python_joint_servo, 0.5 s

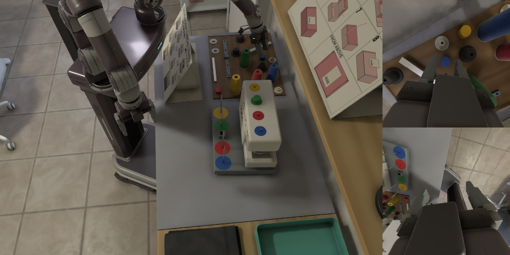R joints 33 -10 28 122 0 41 6, 275 -326 379, 0 0 -100, -64 -76 0, 94. L joints 42 70 39 32 42 30 -89, 513 491 62, 41 -9 -91, -21 -98 0, 45. Torso joints 824. Base. Camera 696 -778 1226, -25 49 -83, 92 39 -5
right.servo_j([0.582, -0.180, 0.481, 2.131, 0.009, 0.707, 0.112])
right.gripper.move(0.094)
left.servo_j([0.727, 1.224, 0.683, 0.562, 0.741, 0.529, -1.560])
left.gripper.move(0.045)
torso.move(0.824)
base.move(0.000, 0.000, 0.000)

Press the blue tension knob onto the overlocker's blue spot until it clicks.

right.servo_j([0.581, -0.179, 0.481, 2.130, 0.007, 0.707, 0.115])
left.servo_j([0.727, 1.235, 0.685, 0.553, 0.748, 0.519, -1.567])
